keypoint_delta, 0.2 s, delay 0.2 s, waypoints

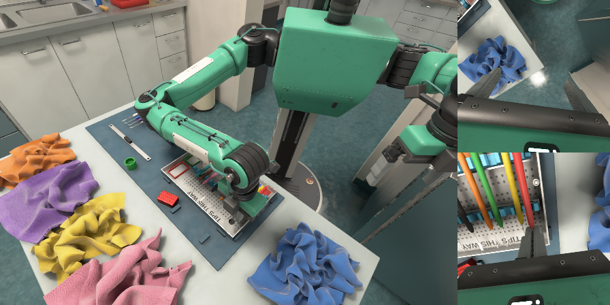R 52 547 285, 0 100 0, 73 0 -68, 2. L 363 347 269, 1 100 0, 100 -1 3, 110. Base. Camera 598, 4 73 68, 100 -5 0

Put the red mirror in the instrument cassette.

R501514499495500503502500497 L500500500 B500500500
